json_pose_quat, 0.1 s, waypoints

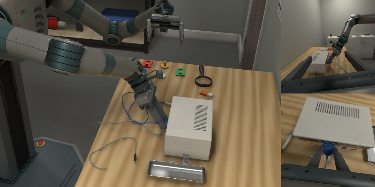R 721 -81 857, 49 8 -87, 16 -99 0, 41. L 640 194 1074, 29 -95 -13, -95 -30 8, 128. Camera 1012 -1264 1824, -26 78 -57, 95 32 2
{"right": {"position": [0.721, -0.081, 0.857], "rotation": [0.020, -0.963, -0.076, -0.258], "gripper": 0.041}, "left": {"position": [0.640, 0.194, 1.074], "rotation": [0.416, 0.620, -0.422, 0.513], "gripper": 0.128}}

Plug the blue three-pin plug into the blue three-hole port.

{"right": {"position": [0.719, -0.082, 0.857], "rotation": [0.021, -0.963, -0.075, -0.259], "gripper": 0.031}, "left": {"position": [0.639, 0.194, 1.075], "rotation": [0.415, 0.620, -0.423, 0.514]}}
